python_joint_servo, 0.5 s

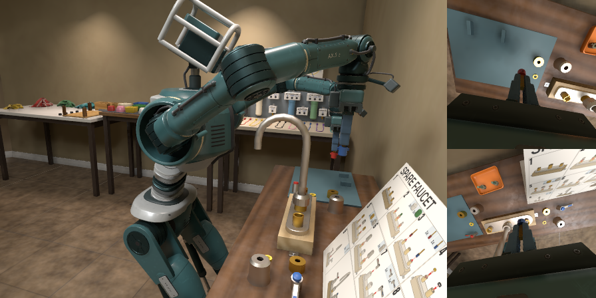R joints 125 29 -103 82 119 -99 52, 479 -140 298, 0 0 -100, 0 -100 0, 7. L joints 123 47 -119 94 111 -85 41, 484 262 183, 1 0 -100, 0 -100 0, 7. Torso joints 358. Base. Camera 411 -919 458, -28 92 -26, 95 30 3
right.servo_j([2.178, 0.499, -1.797, 1.423, 2.081, -1.729, 0.905])
right.gripper.move(0.007)
left.servo_j([2.149, 0.816, -2.076, 1.641, 1.944, -1.484, 0.714])
left.gripper.move(0.007)
torso.move(0.358)
base.move(0.000, 0.000, 0.000)

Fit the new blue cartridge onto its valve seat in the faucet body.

right.servo_j([2.178, 0.496, -1.797, 1.421, 2.081, -1.730, 0.905])
right.gripper.move(0.000)
left.servo_j([2.148, 0.817, -2.076, 1.640, 1.944, -1.483, 0.713])
left.gripper.move(0.000)
base.move(0.001, -0.015, 0.000)
